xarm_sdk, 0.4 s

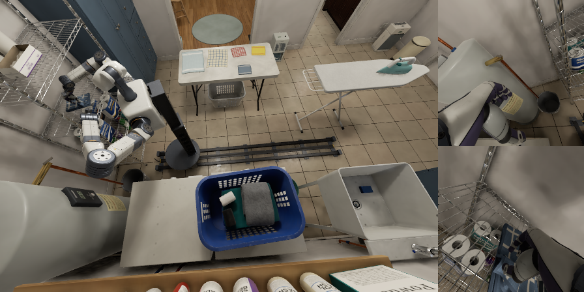R 606 -498 1029, 0 0 -100, 96 -29 0, 15, tips 15 26 124, 15 68 125, 6 43 74, -10 40 66, -21 39 60. L 363 134 1188, 1 0 -100, -100 0 -1, 80, tips 15 1 124, 21 -94 126, 4 -95 126, -12 -95 121, -27 -94 108. Base. Camera -202 845 2010, -14 -38 -92, -90 42 -4
right.set_servo_cartesian([605.8, -498.2, 1029.0, -179.9, -0.1, 73.4])
right.set_gripper_position(130)
right.move_thumb(14.7, 26.1, 124.2)
right.move_index(15.2, 68.2, 125.4)
right.move_middle(6.2, 43.4, 73.9)
right.move_ring(-9.6, 40.4, 66.2)
right.move_little(-21.2, 39.0, 59.8)
left.set_servo_cartesian([362.9, 133.6, 1187.5, -179.7, 0.1, -90.0])
left.set_gripper_position(710)
left.move_thumb(14.8, 0.6, 124.1)
left.move_index(21.3, -94.4, 125.5)
left.move_middle(3.6, -94.7, 125.7)
left.move_ring(-12.2, -94.7, 121.3)
left.move_little(-27.3, -93.7, 107.5)
base.move(0.0, 0.0, 0.0)

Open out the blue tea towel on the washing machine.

right.set_servo_cartesian([604.3, -498.4, 1009.7, -180.0, -0.1, 73.5])
right.set_gripper_position(133)
right.move_thumb(14.5, 25.8, 124.3)
right.move_index(14.9, 68.3, 125.4)
right.move_middle(5.7, 43.6, 73.6)
right.move_ring(-9.6, 40.4, 66.3)
right.move_little(-21.0, 39.0, 59.9)
left.set_servo_cartesian([362.7, 133.1, 1187.7, -179.7, 0.2, -90.0])
left.set_gripper_position(713)
left.move_thumb(14.9, 1.5, 124.2)
left.move_index(21.3, -94.6, 125.5)
left.move_middle(3.6, -95.1, 125.7)
left.move_ring(-12.0, -95.0, 121.9)
left.move_little(-27.7, -95.3, 106.9)
base.move(-0.1, 0.0, 0.0)
